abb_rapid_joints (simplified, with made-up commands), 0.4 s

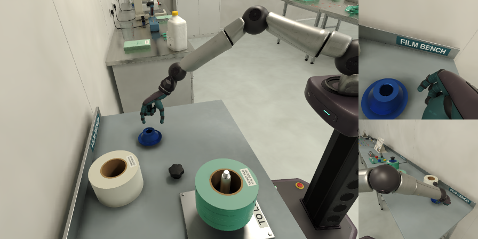R joints 36 75 38 58 -11 22 -10, 763 -117 56, 5 36 -93, 99 -13 0, 43, tips 15 7 125, 15 86 126, 6 44 74, -10 40 66, -21 39 60. Torso joints 758. Base. Camera 637 675 637, 1 -80 -59, -100 4 -6
MoveAbsJ [35.7,75.2,37.8,57.5,-11.3,21.9,-10.3], v10, fine, tool0;
g_MoveTo 43.3;
Set_thumb [14.9,6.6,124.8];
Set_index [15.2,86.1,125.8];
Set_middle [6.4,43.7,74.3];
Set_ring [-9.8,40.0,66.0];
Set_little [-21.2,39.2,59.7];
Set_torso [757.9];
Set_base [0.0,0.0,0.0];

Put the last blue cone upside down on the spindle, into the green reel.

MoveAbsJ [12.3,62.9,8.0,62.2,-17.1,18.3,11.4], v300, fine, tool0;
Set_thumb [15.0,6.6,124.8];
Set_index [15.1,86.2,125.8];
Set_middle [6.3,43.7,74.3];
Set_ring [-10.0,40.7,66.0];
Set_little [-21.0,39.2,59.8];
Set_base [-0.1,-0.1,0.0];
